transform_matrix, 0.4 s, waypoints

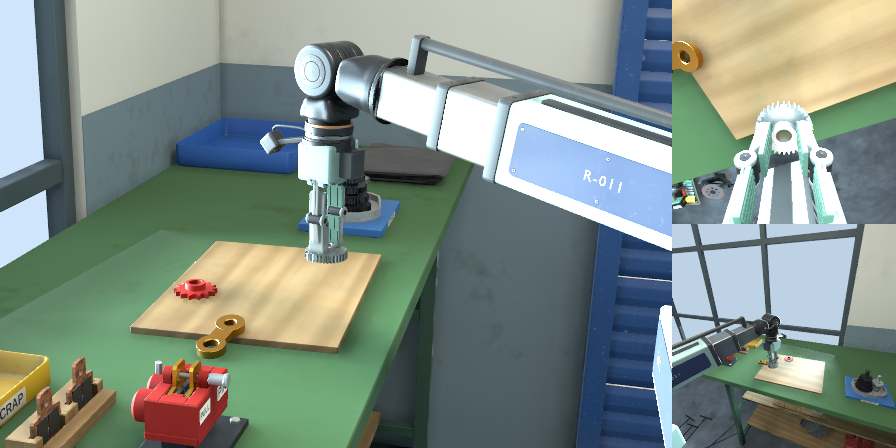R 572 -268 938, 0 1 -100, -32 -95 -1, 24. Base. Camera 283 982 1350, 21 -93 -29, -97 -22 2
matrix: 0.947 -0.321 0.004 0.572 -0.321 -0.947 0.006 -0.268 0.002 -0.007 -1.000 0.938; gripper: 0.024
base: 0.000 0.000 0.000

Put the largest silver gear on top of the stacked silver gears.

matrix: 0.942 -0.336 0.001 0.593 -0.336 -0.942 0.004 -0.435 0.000 -0.004 -1.000 0.959; gripper: 0.014
